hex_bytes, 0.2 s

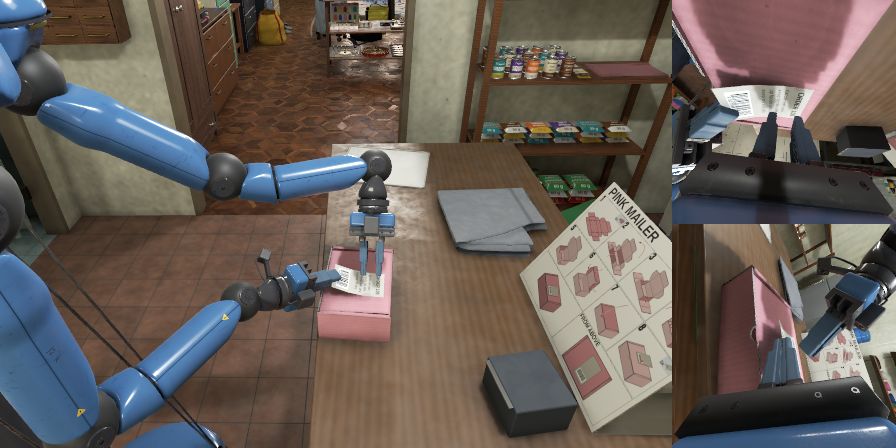R -21 674 783, 78 25 58, 33 -94 -5, 0. L 62 656 785, -5 83 -56, 99 -3 -12, 22. Base. Camera 1571, -1 56 83, 100 2 0

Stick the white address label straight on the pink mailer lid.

8037E4802800800800FEF82A80689C800800800C41800800800
